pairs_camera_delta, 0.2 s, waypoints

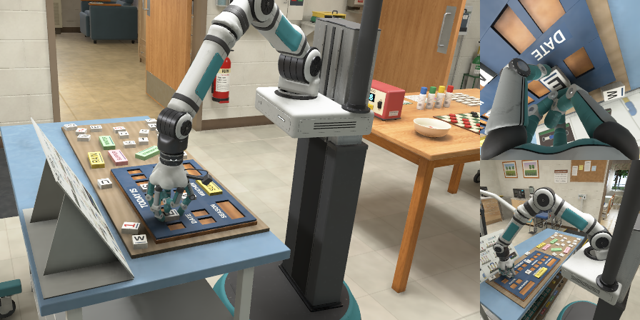R -195 141 1332, -13 92 38, -88 7 -47, 35, tips 0 -37 146, -20 7 93, 11 16 148, -11 17 148, 13 4 122. Base. Camera 684, 7 -93 -37

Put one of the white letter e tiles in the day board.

position x=-1 y=+2 z=+1 rotation rx=-0.6 ry=+1.1 rz=-2.8 grip=-15 thumb thumb_x=+0 thumb_y=+9 thumb_z=-3 index index_x=+0 index_y=+0 index_z=+0 middle middle_x=-3 middle_y=-8 middle_z=-4 ring ring_x=+2 ring_y=-7 ring_z=-3 little little_x=+1 little_y=+1 little_z=-1 | base forward=+0 left=+0 turn_left=+0.0
